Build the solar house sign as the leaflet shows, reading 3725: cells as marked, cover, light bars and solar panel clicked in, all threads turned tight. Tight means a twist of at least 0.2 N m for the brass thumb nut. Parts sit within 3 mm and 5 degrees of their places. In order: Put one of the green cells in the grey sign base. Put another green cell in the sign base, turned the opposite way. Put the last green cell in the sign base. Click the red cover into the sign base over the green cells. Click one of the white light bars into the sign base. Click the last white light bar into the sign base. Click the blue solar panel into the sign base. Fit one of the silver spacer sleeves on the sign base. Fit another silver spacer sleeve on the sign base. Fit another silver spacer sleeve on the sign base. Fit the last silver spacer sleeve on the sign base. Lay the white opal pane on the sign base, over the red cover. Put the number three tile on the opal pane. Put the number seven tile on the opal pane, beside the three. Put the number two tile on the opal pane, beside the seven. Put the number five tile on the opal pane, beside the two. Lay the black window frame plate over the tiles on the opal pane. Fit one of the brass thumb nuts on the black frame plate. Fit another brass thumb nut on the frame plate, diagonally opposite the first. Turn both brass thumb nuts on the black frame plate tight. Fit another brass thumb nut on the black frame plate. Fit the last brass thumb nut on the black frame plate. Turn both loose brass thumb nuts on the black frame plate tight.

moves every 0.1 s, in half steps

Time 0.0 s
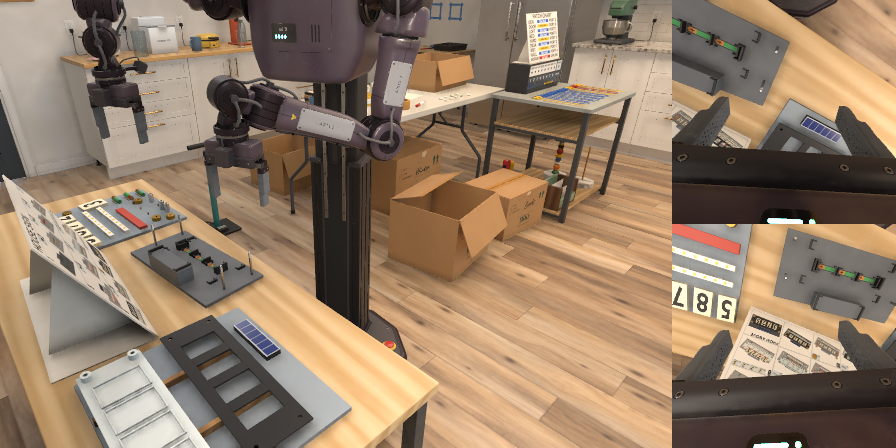C526 R373575516500600500592500461110e365481585 L448596473500600500592500461110e525573509

R502498502 L502498500
hold
L497500494494504501500
R504498502 L488500481486512503500
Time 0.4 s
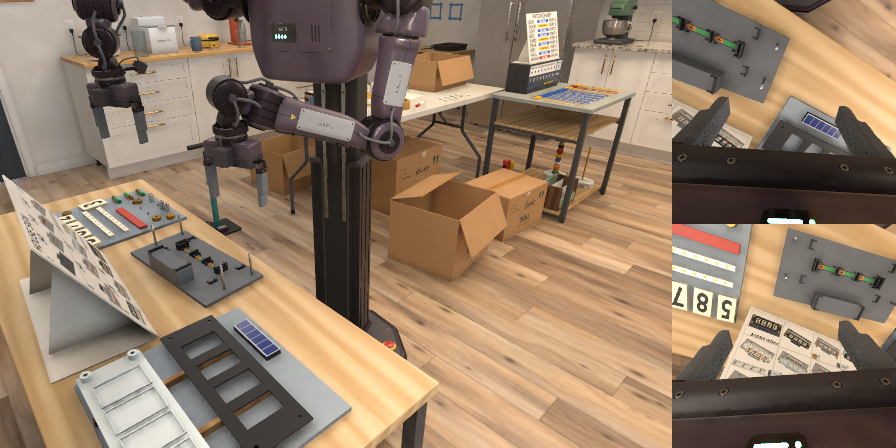C526 R373575516500600500592500461110e365481584 L447596472500600497591499458110e525573508

L479500468477520506500
L469500459469528507500
L460500450463536507500
L453500444457544506500
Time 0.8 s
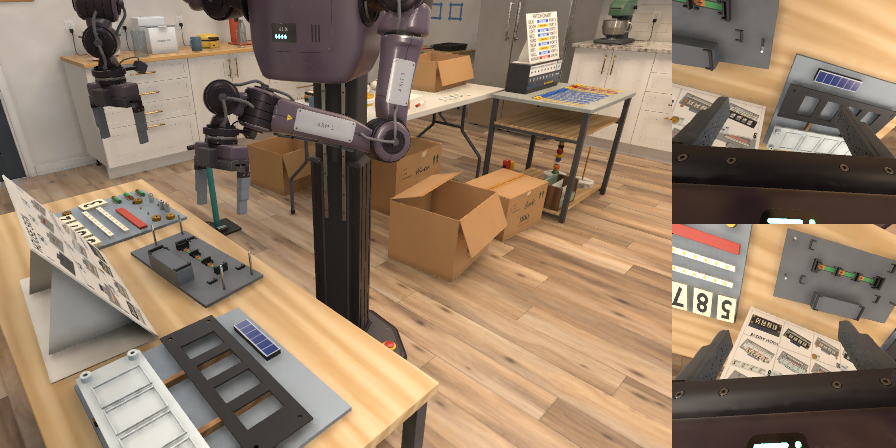C526 R373575516500600500592500461110e365481584 L439596462492596473579490439110e527572499

L451504442455552506500
L451508442453560504500
L457516444456566498500
L469528445459570492500e530452412
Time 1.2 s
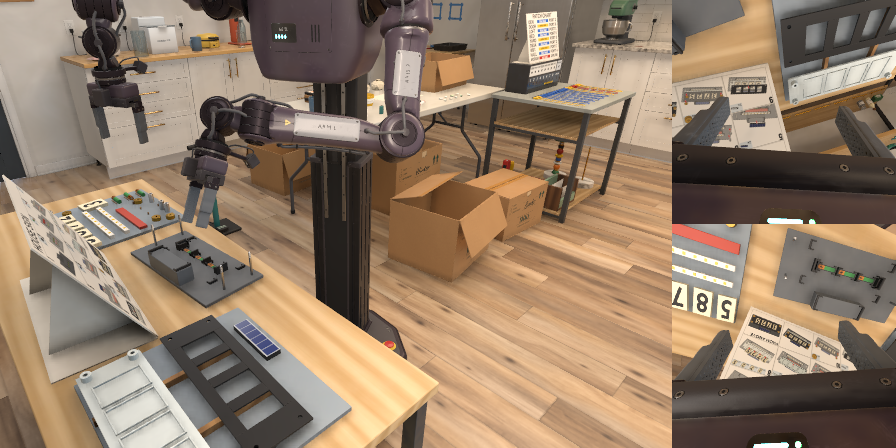C526 R373575516500600500592500461110e365481585 L428600449473583451544465417110e532565481

L489542445465572489500e536440409
L517556439472570481500e542432413
L550566432480568474500e543426421
L583570423489562467500e546418430
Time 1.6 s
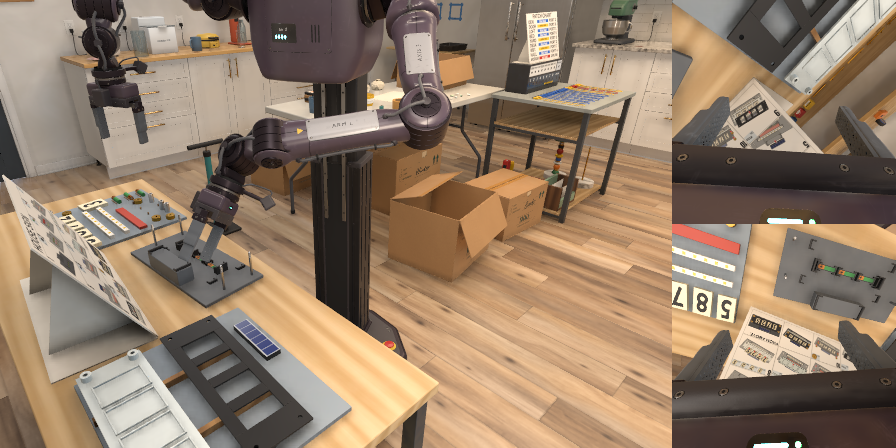C526 R373575516500600500592500461110e365481585 L434613434461579453492446416110e541550462

L618568416497552464500e547414440
L650558413505542460500e551412450
L674544415513530461500e552414460
L688526420519520464500e549414470
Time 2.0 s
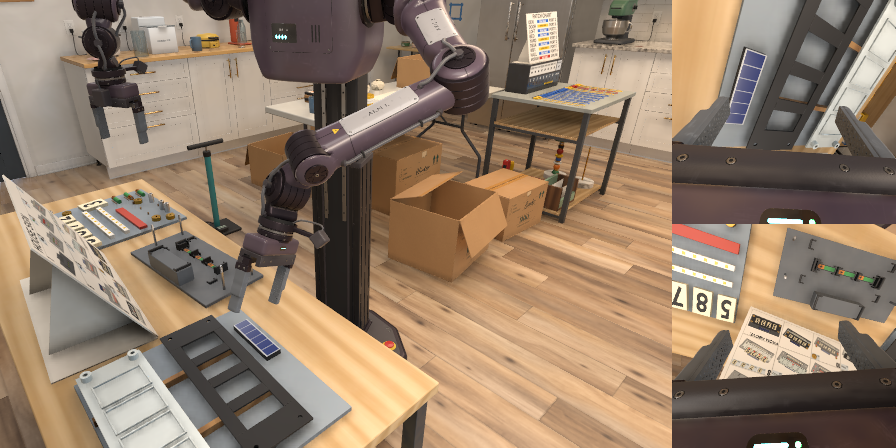C526 R373575516500600500592500461110e365481585 L467625415474591467454458422110e553531451

L693508430523510466500e548422482
L687492446525502470500e545432492
L676482463526496476500e540440497
L657472477526492482500e536444501
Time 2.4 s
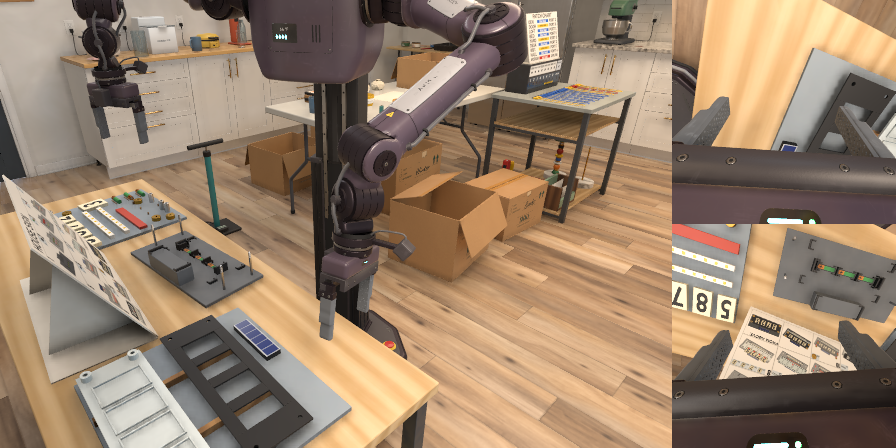C526 R374575516500600500592500461110e365481585 L507623404492599485447484417110e564516449

L631470489521490486500e530456505
L609472497519488490500e524468506
L582476501515490493500e514474503
L556482503510492497500
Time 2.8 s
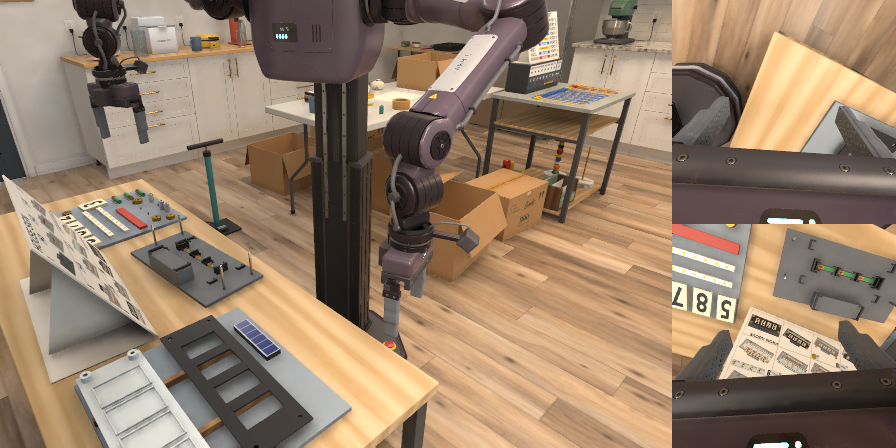C526 R374575516500600500592500461110e365481585 L528617403499600498453498412110e571507450

L530488503506496499500
L514496505
hold
L500498502
hold
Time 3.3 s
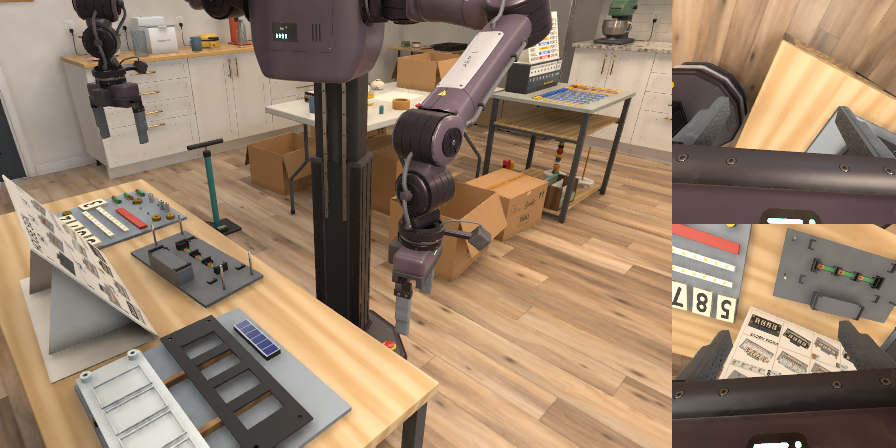C526 R374575516500600500592500461110e365481585 L531616403500600500454500411110e572506451

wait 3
L502498502
hold
hold
R497520506500488500490e499494490
R493544511500472500467e499486484
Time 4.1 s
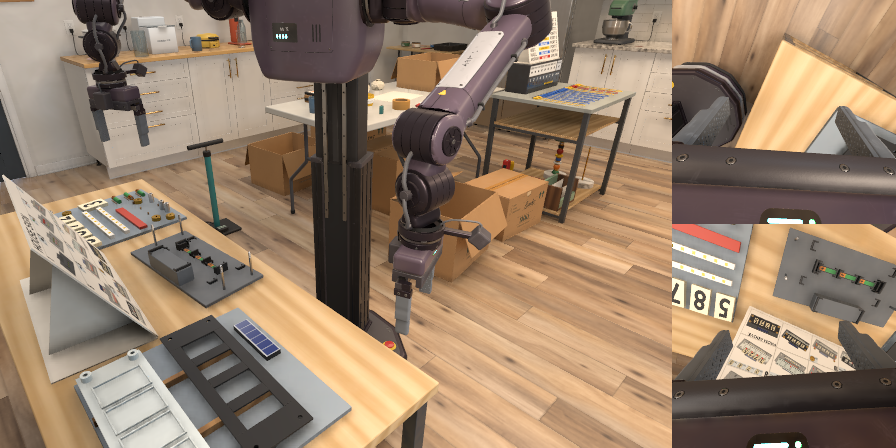C526 R373579516500600500594500467110e365480584 L531616403500600500454500411110e573506451

R476566526500454500500e499494490
R455578538498440500460e498502496
R433578554498430500460e502492498 L500498504
R418572569500426502460e503484494
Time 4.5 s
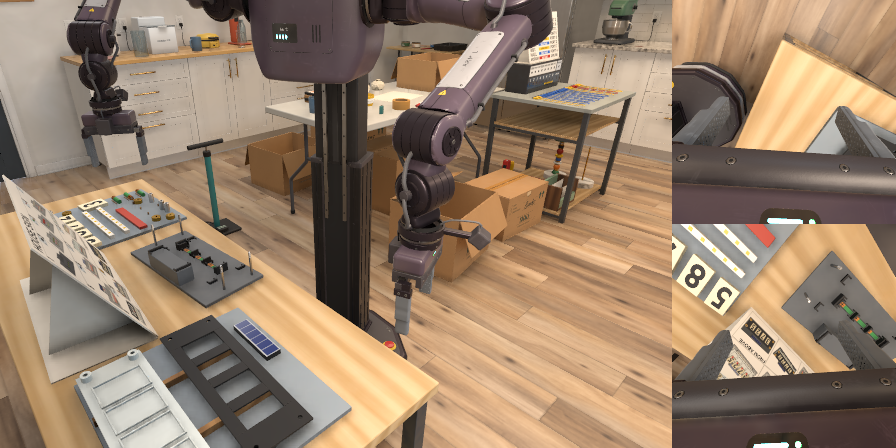C526 R361595525501600500599499514102e365478583 L531616403500600500454500411110e573506451

R411564575500424502500
R411560575498422502460
R413564573498422500460
R420570565500426500460
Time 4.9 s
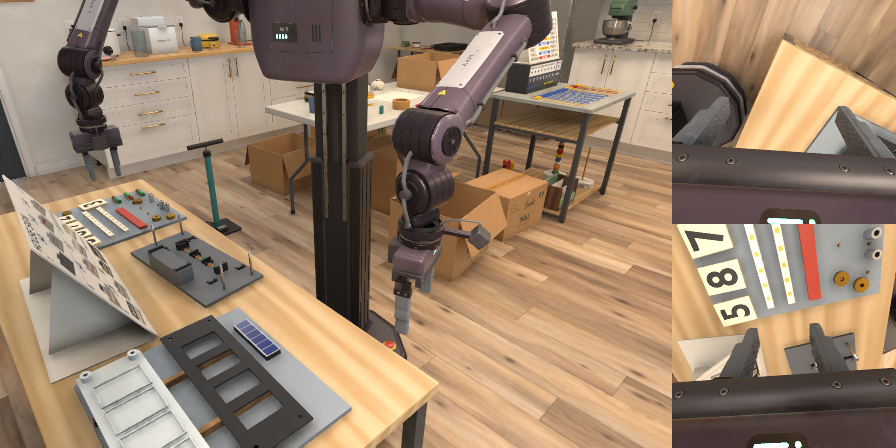C526 R342610541501600500575499566044e365478581 L531616404500600500454500411110e573506451

R440574549500434502472
R461572533500444502500
R482558519500462502500
R495538510500478502500
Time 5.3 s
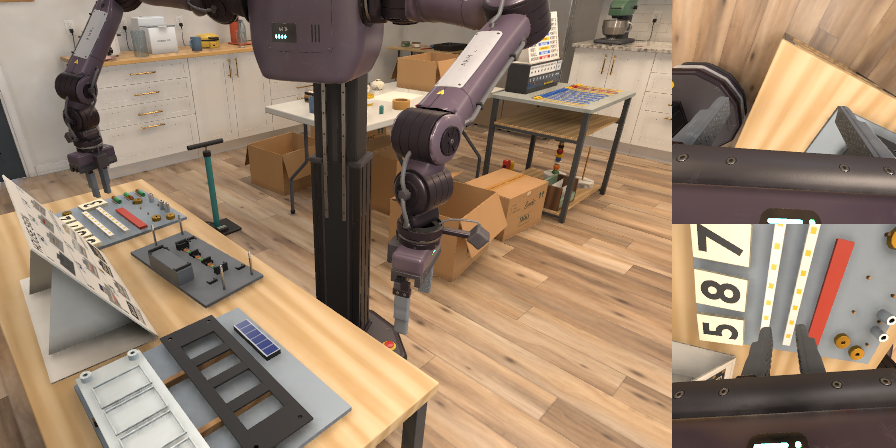C526 R334625547500600500547500588023e362494583 L531616404500600500454500411110e573506451

R500518502500490502500
hold
hold
hold
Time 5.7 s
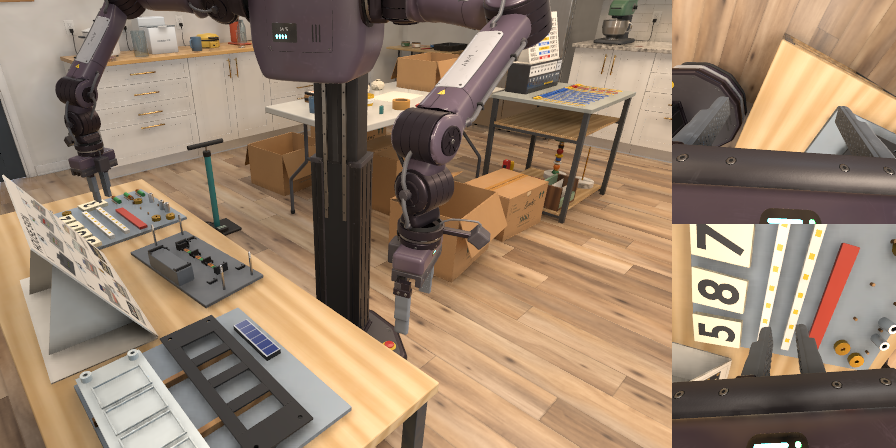C526 R334626547500600500544500590023e363498585 L531616404500600500454500411110e573506451

R504496502
hold
B499499496
B498495483
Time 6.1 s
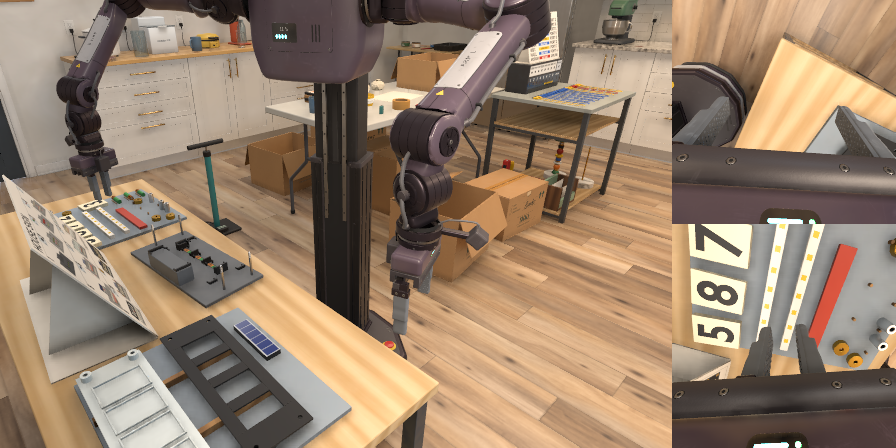C526 R334626549500600500545500589023e363498586 L529616403500600500454500411110e572506451

B496490465
B493486450
B492483441
B491482437
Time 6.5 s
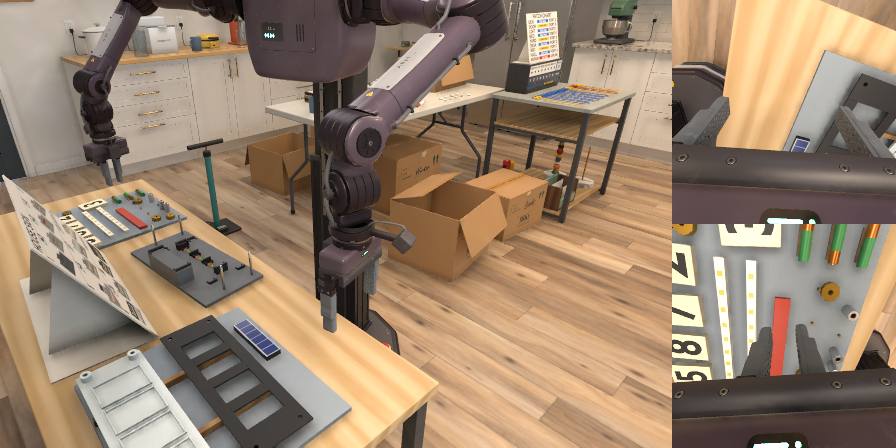C526 R330626580500600500559500581023e364497608 L500616405500600500440500420110e553506446

B491483439
B493486448
B495490462
B497494479
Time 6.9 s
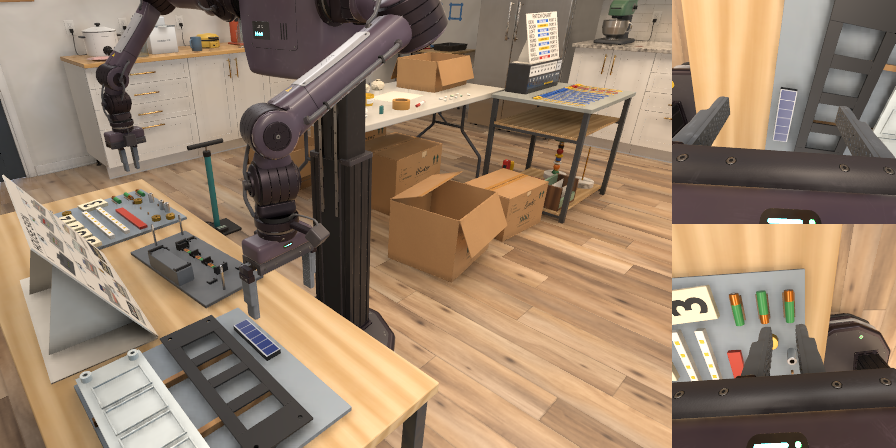C526 R331627608500600500570500572023e370497633 L475616411500600500429500429110e530506443

hold
hold
hold
hold
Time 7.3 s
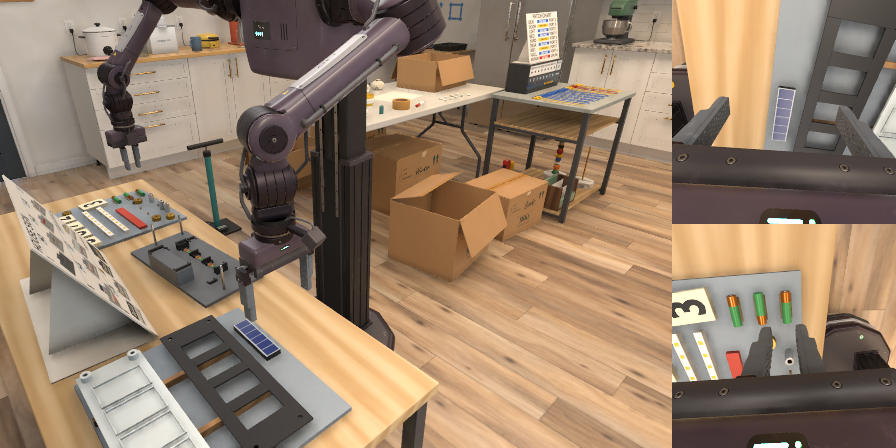C526 R331626608500600500570500571023e370498635 L475616410500600500429500429110e528506443

hold
hold
hold
hold
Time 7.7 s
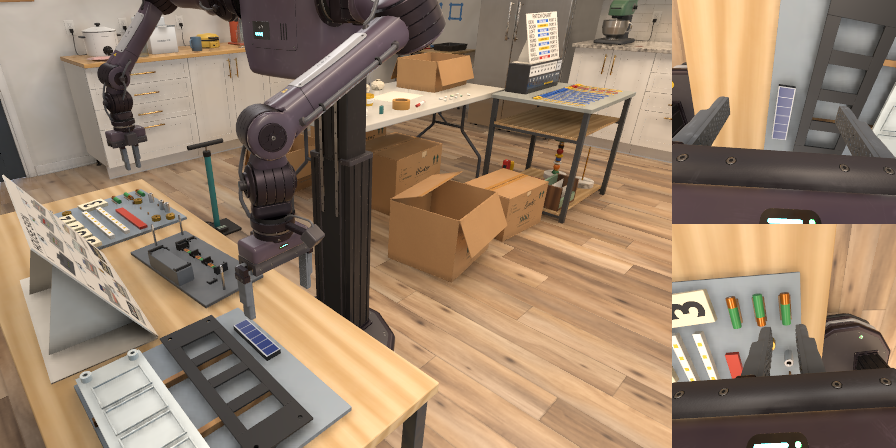C526 R331626608500600500570500571023e370498635 L474616411500600500429500429110e529506443

hold
R504512500
R504530502
R506544505
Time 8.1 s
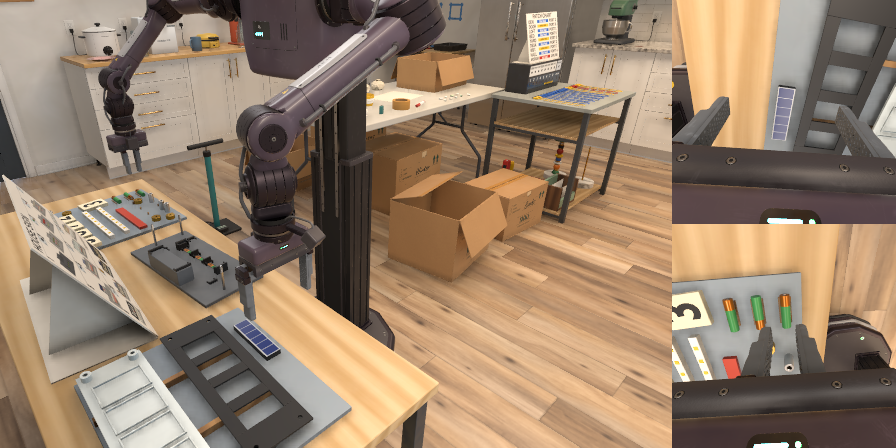C526 R331631608500600500570500571023e372504638 L474616411500600500429500429110e529506443

R506550503
R508544501
R506528499
R504512500
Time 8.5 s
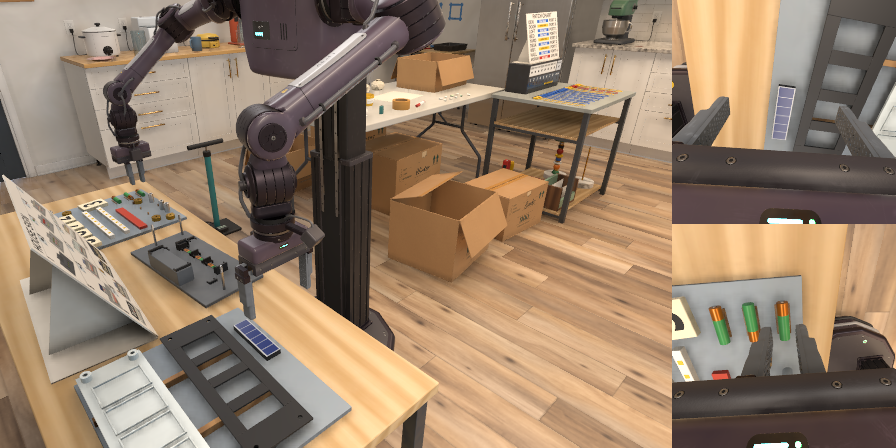C526 R332640608500600500570500571023e377518640 L474616411500600500429500429110e529506443

R502502500
hold
hold
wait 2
R504496500
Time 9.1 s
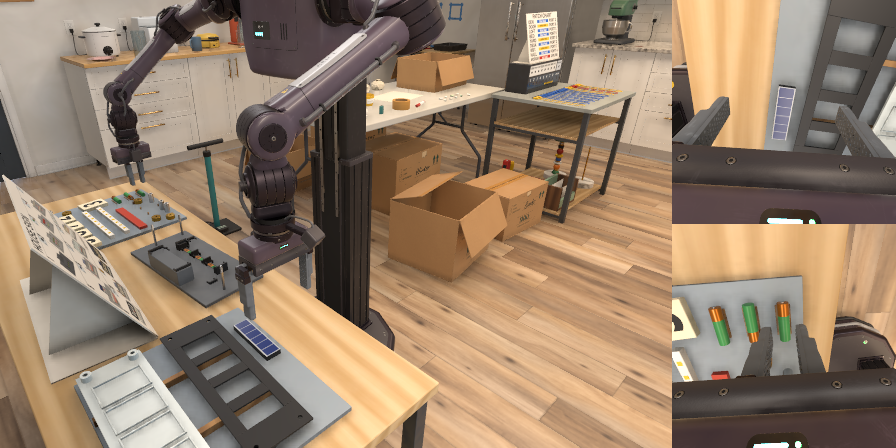C526 R332640608500600500570500571023e377519640 L474616411500600500429500429110e529506443

R506494503
hold
hold
hold
